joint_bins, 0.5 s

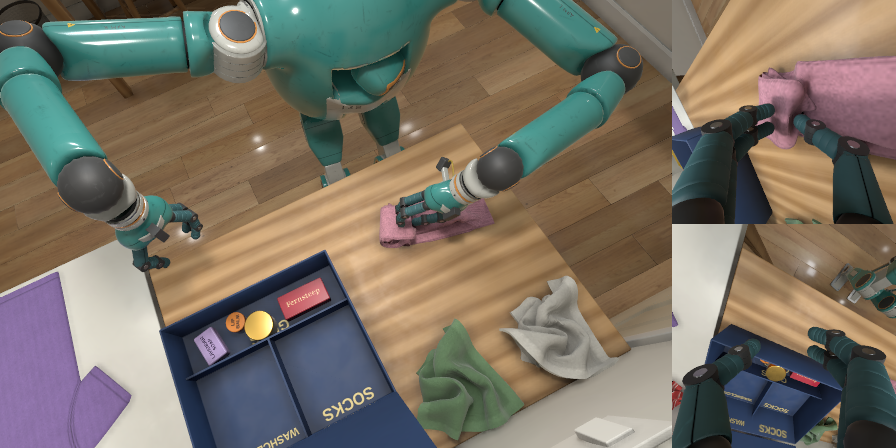R joints 101 121 -68 115 111 -91 -105, 370 -461 189, -1 1 -100, -58 82 1, 52, tips 0 -35 145, 12 34 147, -12 34 147. L joints 90 50 -62 108 -82 66 141, 428 -25 45, -18 -53 -83, 29 78 -56, 21, tips 0 20 145, 12 -18 147, -12 -18 147. Torso joints 385. Base. Camera 719 -216 852, -39 5 -92, 34 94 -9

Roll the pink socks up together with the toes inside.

128 128 128 128 128 128 128 106 128 128 128 128 128 128 128 128 128 139 132 127 131 127 140 136 70 128 133 129 128 122 128 128 122 128 128 128 128 128
